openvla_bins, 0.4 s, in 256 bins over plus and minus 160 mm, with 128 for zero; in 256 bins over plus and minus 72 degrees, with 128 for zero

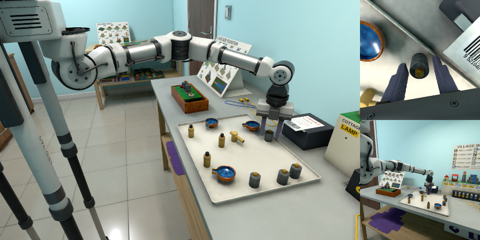R 327 47 772, 3 87 48, 91 17 -37, 39. Base. Camera 1262, -4 -88 -48

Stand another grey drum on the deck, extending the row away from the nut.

128 128 128 128 128 128 33 128 128 128
